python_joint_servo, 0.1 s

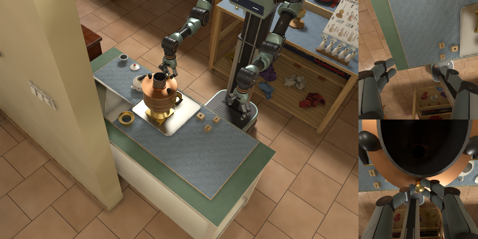R joints 52 -11 46 -7 -99 98, 651 -130 307, -1 -1 -100, -1 -100 1, 9, tips 0 -13 146, 12 13 146, -12 13 147. L joints 56 10 53 6 -108 68, 660 333 381, 1 1 -100, -27 -96 -1, 92, tips 0 55 145, 12 -55 146, -12 -54 147. Torso joints 928. Base. Camera 1684 742 1664, -48 -37 -80, -64 77 4
right.servo_j([0.902, -0.195, 0.810, -0.127, -1.729, 1.713])
right.gripper.move(0.009)
right.move_thumb(0.000, -0.013, 0.146)
right.move_index(0.012, 0.013, 0.146)
right.move_middle(-0.012, 0.013, 0.147)
left.servo_j([0.973, 0.175, 0.922, 0.099, -1.888, 1.185])
left.gripper.move(0.092)
left.move_thumb(0.000, 0.055, 0.145)
left.move_index(0.012, -0.055, 0.146)
left.move_middle(-0.012, -0.054, 0.147)
torso.move(0.928)
base.move(0.000, 0.000, 0.000)

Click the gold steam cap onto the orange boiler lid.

right.servo_j([0.904, -0.193, 0.791, -0.127, -1.712, 1.718])
right.gripper.move(0.000)
right.move_thumb(0.000, 0.003, 0.138)
right.move_index(0.012, 0.001, 0.142)
right.move_middle(-0.012, -0.002, 0.141)
left.servo_j([0.973, 0.175, 0.921, 0.099, -1.888, 1.185])
left.move_thumb(0.000, 0.056, 0.145)
left.move_middle(-0.012, -0.055, 0.147)
